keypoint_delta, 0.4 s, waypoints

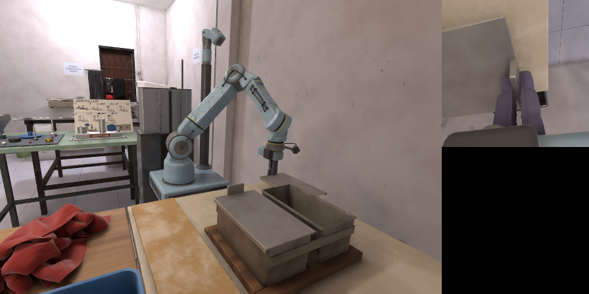R 215 295 819, 1 100 1, -49 -1 87, 5. Base. Camera 354, 1 24 97, 100 -4 0

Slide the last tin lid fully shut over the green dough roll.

R453413482499500504503501495 B500500500
